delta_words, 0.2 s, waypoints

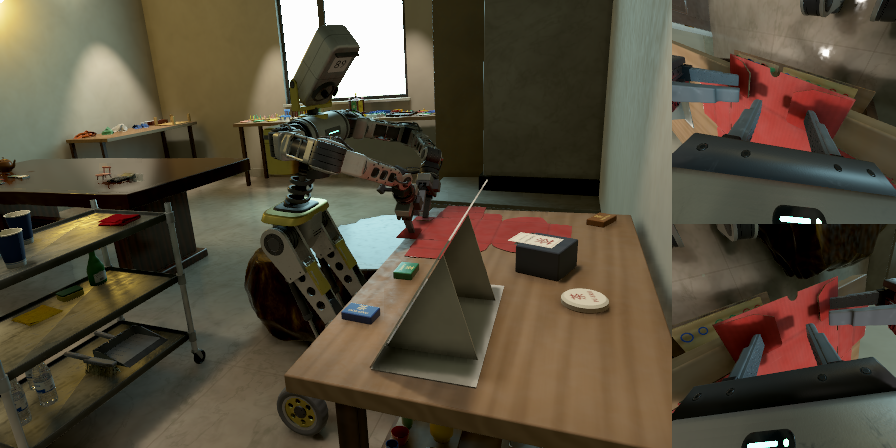R 214 496 1569, 25 82 51, 36 -57 74, 60. L 262 496 1669, -25 82 -52, 36 57 74, 60. Base. Camera 537, -2 30 96, 100 8 0

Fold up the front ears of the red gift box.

R down 4 tipaway 0 open 1 L down 3 tipaway 0 open 1
